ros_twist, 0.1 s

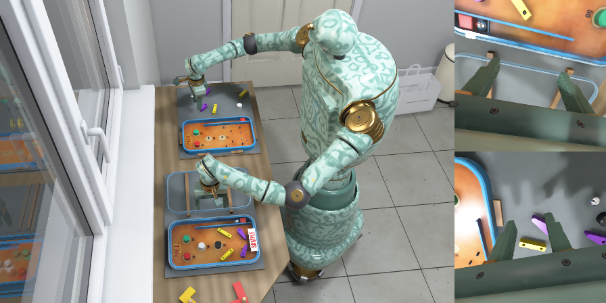R 523 -347 68, 0 1 -100, 13 -99 -1, 42. L 579 217 90, -1 0 -100, 99 -14 -1, 84. Base. Camera 735 1130 1425, -15 -65 -75, -97 23 0

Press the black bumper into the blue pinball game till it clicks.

right_twist: {linear: {x: -0.047, y: -0.223, z: -0.008}, angular: {x: 0.00, y: 0.00, z: 0.00}}
right_gripper: {position: 0.042}
left_twist: {linear: {x: 0.000, y: 0.000, z: 0.000}, angular: {x: 0.00, y: 0.00, z: 0.00}}
left_gripper: {position: 0.084}
cmd_vel: {linear: {x: 0.000, y: 0.000}, angular: {z: 0.00}}
